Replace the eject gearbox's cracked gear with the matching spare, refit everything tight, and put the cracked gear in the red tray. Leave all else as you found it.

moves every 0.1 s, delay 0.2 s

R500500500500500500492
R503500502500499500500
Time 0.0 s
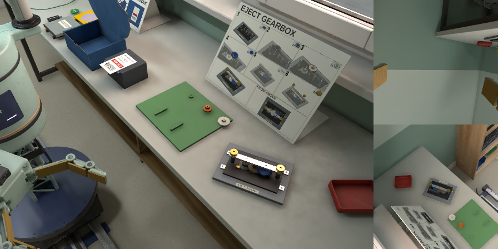C546 R447649329594510469532497595176e387540298

R509500506500497500479
R515500511499493502500
R520500514498488505484
R521499514497484507500
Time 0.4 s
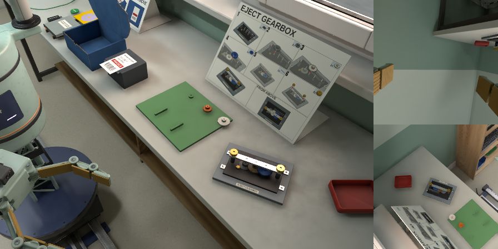C546 R450649332596510473527498596154e390538300

R519499512495482509490
R516498510494481511500
R514498509492481512493
R513497508491481513500
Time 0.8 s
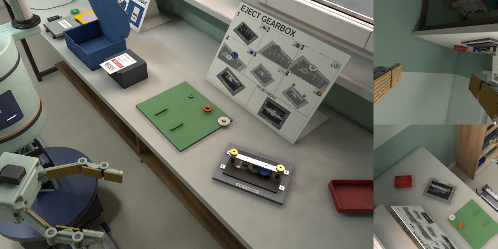C546 R459649337598519496503507600135e390521306

R513497506489481513494
R513497506488481514500
R513498506487482514493
R512497507485482514500
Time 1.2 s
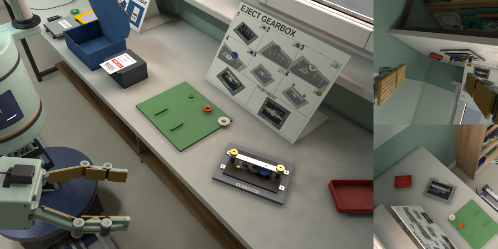C546 R465648341592536518474521594121e391500317

R513497507484482514493
R514497508483483513500
R514497508483483513493
R514497509482483513500
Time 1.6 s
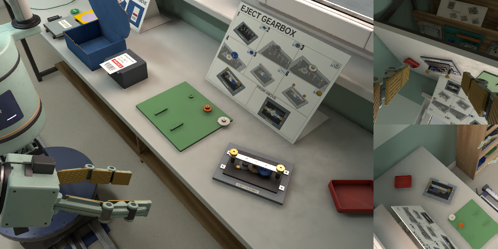C546 R471647344577556530445534577107e397483333

R515497510481482513491
R517497512480481512500
R518498513480481511489
R519498515480480510500
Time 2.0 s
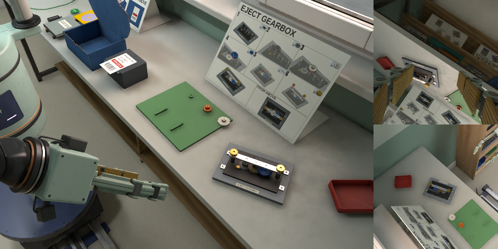C546 R477646348557576531422540547090e406470352

R520498515481480508487
R520499515483480507500
R520500516485480506486
R520500516487479504500
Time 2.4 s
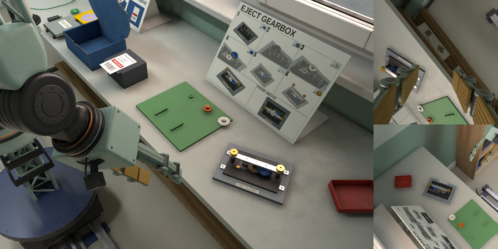C546 R485645354539589523408538510068e416463370

R519500516489480503486
R520500515491480503500
R520500516493479503489
R520501515495479503500
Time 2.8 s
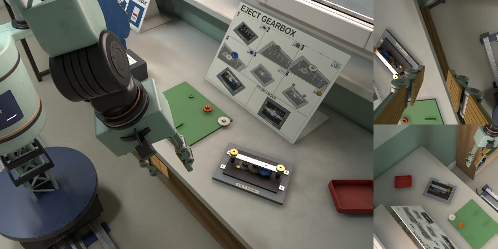C546 R494645361528594518409532474045e424463381

R520501515496479503500
R521500515496479503500
R521500516495479504500
R521501517494479505500
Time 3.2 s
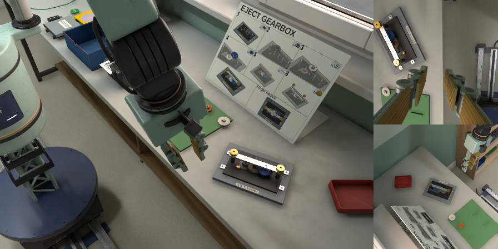C546 R503645367517597518421525444037e432466387

R522501517493479505500
R524500519492479505500
R528500522491480505500
R533503527490484504500
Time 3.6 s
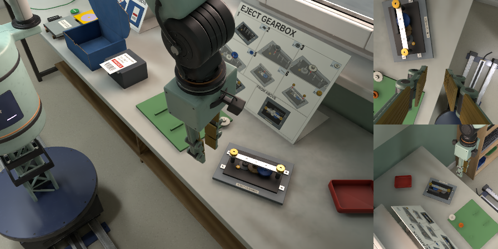C546 R513645375505599512442513420037e442470396

R537504531491488501500
R535509529494493499500
R528517523497498498500
R518519514
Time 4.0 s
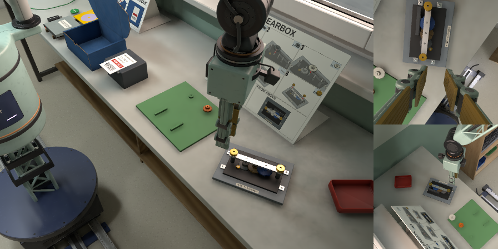C546 R528647387499600501458500409037e453475410

R508515507
R502509502501500499500
R500506501
R500503500
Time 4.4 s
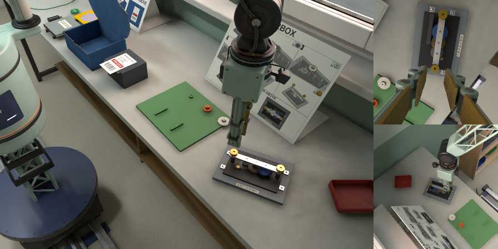C546 R533654391499600500459499409037e458480412

hold
hold
R500501500500501500500
R500505500500505500500
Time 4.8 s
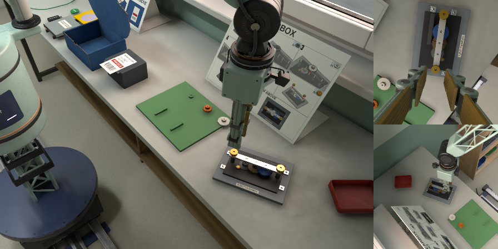C546 R533654391500600500459500409037e459481412

R500509500500509500500
R499512500500512500500
R499514500500514500500
R500515500500515499500
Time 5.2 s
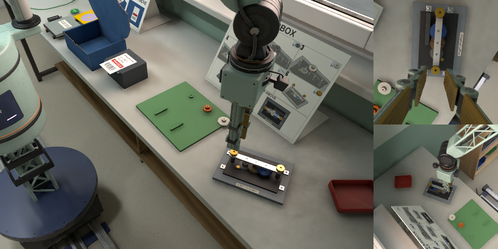C546 R533658391500600500448500415037e460483412

R500515500500514499500
R499514501500513500500
R499513501500512500500
R500510500500508500500
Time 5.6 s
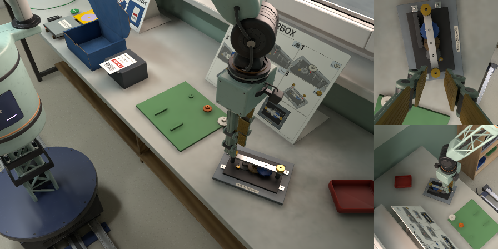C546 R532664391500600500431500428037e463487411

R500508500
R500507500
R500506500
hold
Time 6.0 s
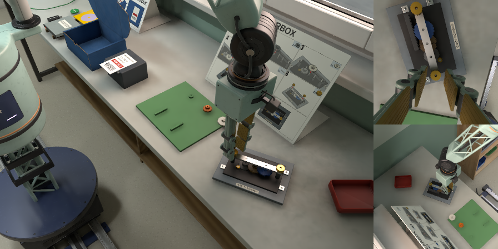C546 R532668391500600500426500433037e465489410

R500501500
R499500500500500500463
R500500500
hold
hold
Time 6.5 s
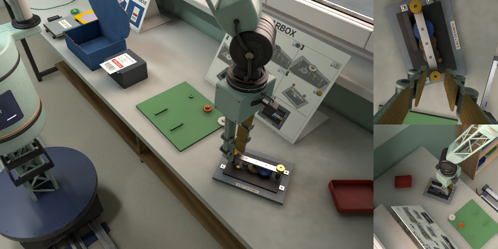C546 R532669391500600500426500433037e465490410

hold
hold
hold
hold
hold
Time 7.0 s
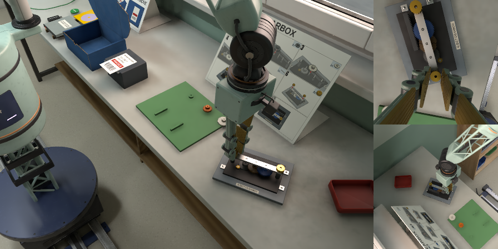C546 R532669391500600500426500433021e465490410

hold
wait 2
R500500500500483499500
R500500500500465499500
R500500500500459500500
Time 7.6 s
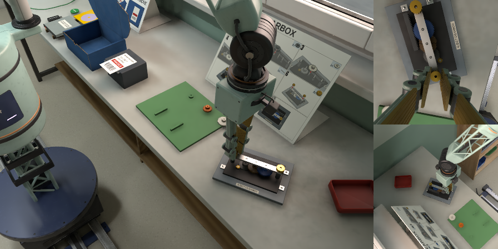C546 R532669391500600500428500431020e465490410

R500500500500460501500
R500500500500460500500
R500500500500460499500
R500500500500460499500
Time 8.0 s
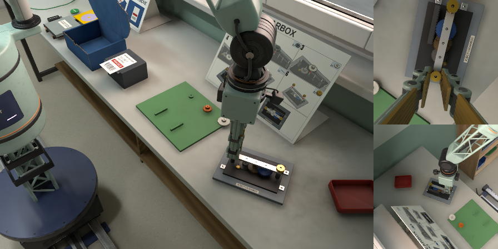C546 R533669391499600500481500402020e465490410

R500500499499460500500
R500500499499460500500
R500500499500459500500
R500500499500460500500
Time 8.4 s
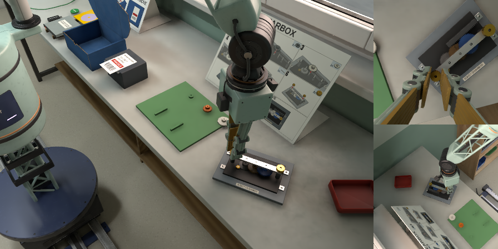C546 R532669391500600500541500409020e465490410

R500500499499460500500
R500500499499460500500
R500500499500460500500
R500500499500460499500
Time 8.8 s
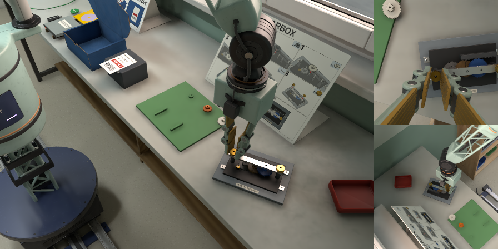C546 R532669391500600500586500450020e465490410

R500500499499460499500
R500500499499460499500
R500500499500459500500
R500500499500460500500
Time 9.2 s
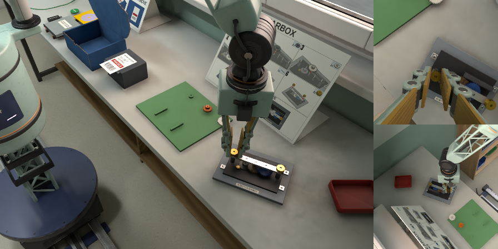C546 R532669391500600500600500509020e465490410

R500500499499460500500
R500500499499459499500
R501500499500460500500
R501500499500470500500
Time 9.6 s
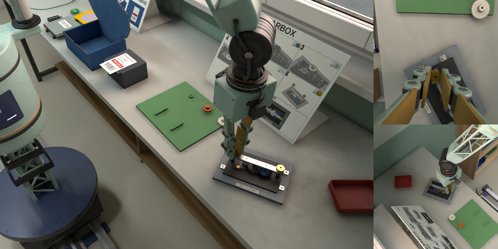C546 R532669391500600500576500565020e465490410

R501500499500485500500
hold
hold
R500500500500500500500
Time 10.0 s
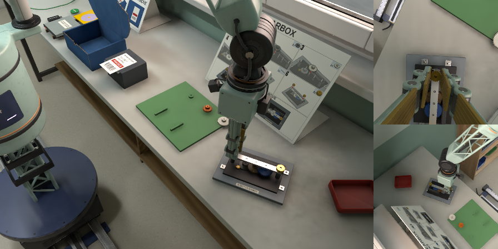C546 R532669391499600500548500588020e465490410

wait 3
R500500500500500500510
R500500500500500500508
hold
hold
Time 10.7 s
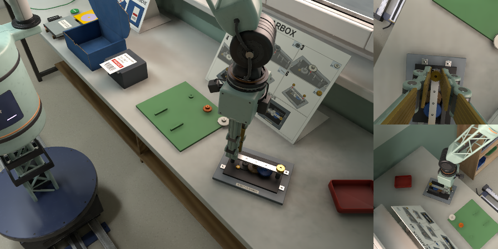C546 R532669391500600500547500588024e465490410

R500500500500501500500
R500500500500513500500
R500500500500526499500
R500500499500533500500
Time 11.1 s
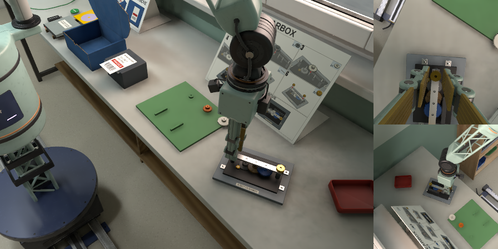C546 R532669391500600500554500584028e465490410

R500500499500536500500
R501500500500539500500
R500500500500540500500
R500500500500540500500
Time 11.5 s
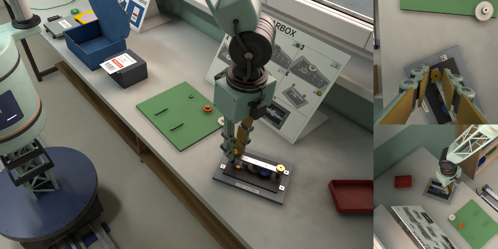C546 R532669391500600501590500544028e465490410

R500501500500540500500
R500500501500540500500
R500500500500540501500
R500500500500541501500
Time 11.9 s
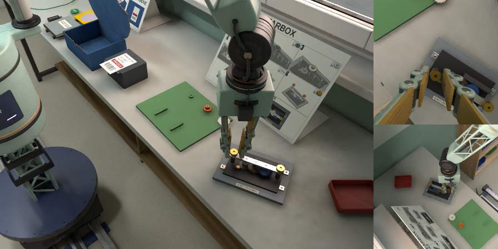C546 R532669391501600500599500484028e465490410

R500500500500541500500
R500500500500540500500
R500499500500540500500
R500500500500540500500
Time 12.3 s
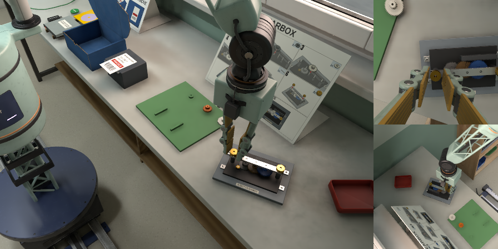C546 R532669391500600500571500429028e465490410

R500500500500540500500
R500500500500540500500
R500500500500541500500
R500500500500541500500
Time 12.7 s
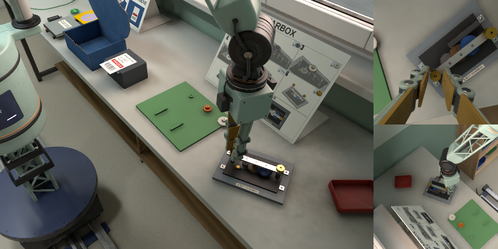C546 R532669391500600500517500401028e465490410

R500500500500540501500
R500500501500540501500
R500500501500540500500
R500500500500540500500
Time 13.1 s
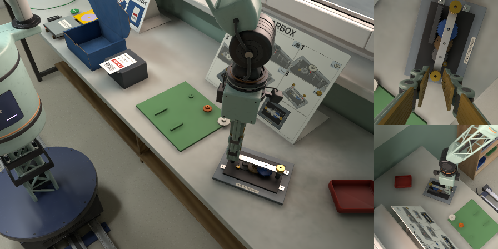C546 R532669391500600500456500410028e465490410

R500500499500540500500
R500500500500540500500
R500500500500540500500
R500500500500540500500
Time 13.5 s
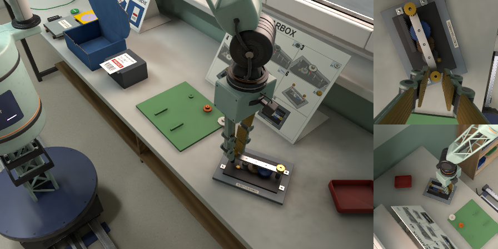C546 R532669391500600500412500452028e465490410

R500501500500540500500
R500500500500540500500
R500500500500541500500
R500500500500541500500
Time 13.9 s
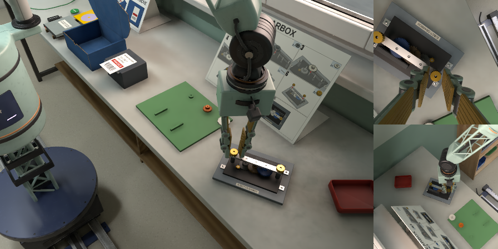C546 R532669391500600500401500512028e465490410

R500500500500540500500
R500500500500540500500
R500500500500540500500
R500500500500540500500
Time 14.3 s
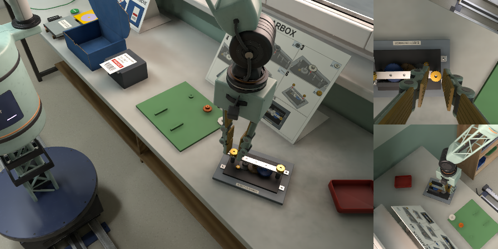C546 R532669391500600500426500568028e465490410

R500500500500540500500
R500500500500540500500
R500500500500539500500
R500500500500527500500
